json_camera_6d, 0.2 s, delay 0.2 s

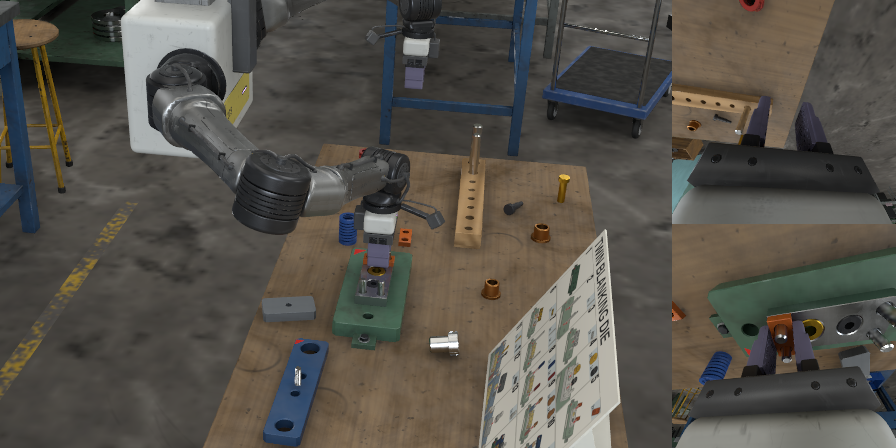R 79 58 1839, -3 88 48, -15 47 -87, 24. L 174 -320 2221, -3 87 48, 15 -47 87, 34. Base. Camera 1003, 3 -87 -49
{"right": {"position": [0.079, 0.058, 1.839], "rotation": [0.989, 0.093, -0.117, -0.147, 0.474, -0.868], "gripper": 0.024}, "left": {"position": [0.174, -0.320, 2.221], "rotation": [-0.988, -0.101, 0.117, 0.151, -0.475, 0.867], "gripper": 0.034}, "base": [0.000, 0.000, 0.000]}

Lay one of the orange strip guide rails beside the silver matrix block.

{"right": {"position": [0.080, 0.058, 1.840], "rotation": [0.989, 0.089, -0.119, -0.147, 0.481, -0.864], "gripper": 0.039}, "left": {"position": [0.174, -0.320, 2.221], "rotation": [-0.988, -0.101, 0.117, 0.151, -0.475, 0.867], "gripper": 0.034}, "base": [0.000, 0.000, 0.000]}
